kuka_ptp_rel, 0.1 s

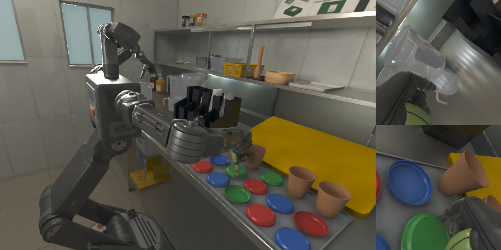R joints 101 90 -114 106 99 -41 -36, 428 -417 34, 10 -12 -99, 74 67 0, 52, tips 15 1 125, 15 91 125, 6 44 66, -10 41 59, -22 40 54. L joints 124 86 -85 105 85 -93 9, 399 469 307, 2 17 -98, -100 8 -1, 72, tips 15 12 123, 15 -106 124, 6 -43 74, -10 -40 66, -21 -39 60. Torso joints 390. Base. Camera -198 -904 512, 54 76 -36, 83 -55 6

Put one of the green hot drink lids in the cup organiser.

R: PTP_REL {A1 0.66, A2 0.34, A3 1.20, A4 1.17, A5 -0.76, A6 -1.66, A7 1.63}
R: GRIP(37.1)
L: GRIP(71.6)
